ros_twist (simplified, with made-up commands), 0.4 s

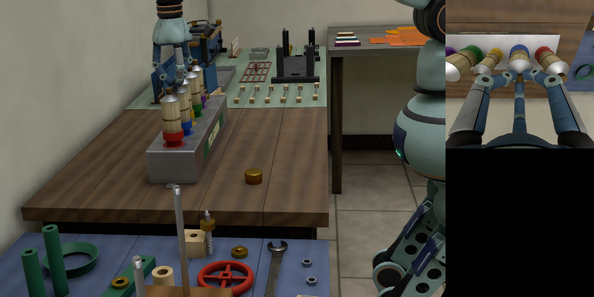R 606 109 1022, 0 0 -100, 50 87 0, 10, tips 0 -13 146, 12 6 146, -12 6 146. Base. Camera 252 1434 1352, 17 -92 -35, -98 -16 -6

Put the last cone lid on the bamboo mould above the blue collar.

twist: {linear: {x: 0.000, y: 0.000, z: 0.000}, angular: {x: 0.00, y: 0.00, z: 0.00}}
gripper: {position: 0.054}
thumb: {thumb_x: 0.000, thumb_y: -0.057, thumb_z: 0.002}
index: {index_x: 0.050, index_y: 0.028, index_z: 0.002}
middle: {middle_x: -0.049, middle_y: 0.028, middle_z: 0.002}
cmd_vel: {linear: {x: 0.000, y: 0.000}, angular: {z: 0.000}}
